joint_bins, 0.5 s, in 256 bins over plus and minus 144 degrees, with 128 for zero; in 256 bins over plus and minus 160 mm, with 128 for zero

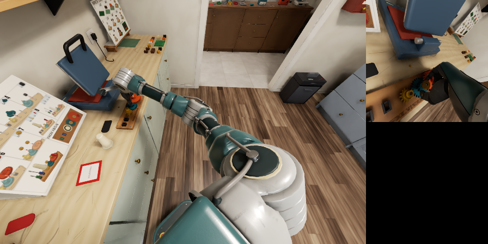R joints 54 27 -42 75 28 -76 36, 704 -176 65, -1 -1 -100, 99 -14 -1, 16, tips 15 25 124, 16 69 125, 7 44 68, -10 43 60, -22 39 53. Torso joints 680. Base. Camera 110 -53 573, 45 -40 -80, -66 -75 0

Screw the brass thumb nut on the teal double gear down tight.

133 128 130 112 162 132 68 45 128 127 128 127 128 128 128 128 131 128 127 132 128 128 132 128 128 128 128
